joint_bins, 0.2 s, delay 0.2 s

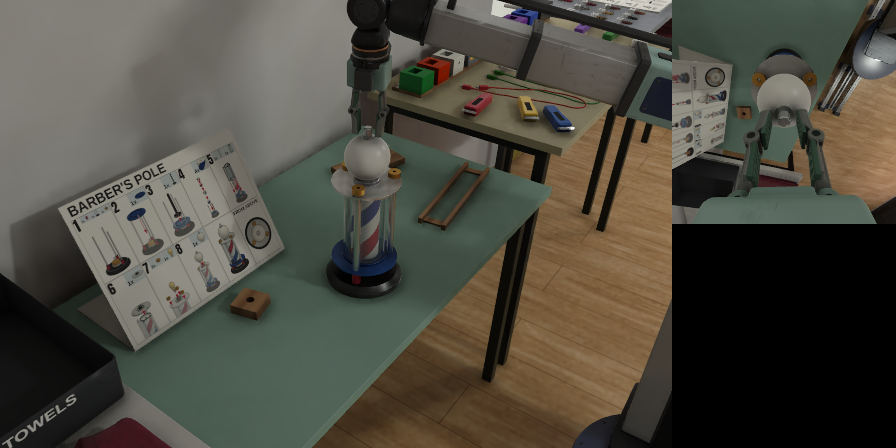R joints 70 101 144 144 -2 -101 90, 290 -694 357, -3 -1 -100, -34 94 0, 32. Torso joints 695. Base. Camera 1225 -81 893, -67 -49 -56, -59 80 0

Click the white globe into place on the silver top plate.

128 128 128 128 128 128 128 17 128 128 128 128
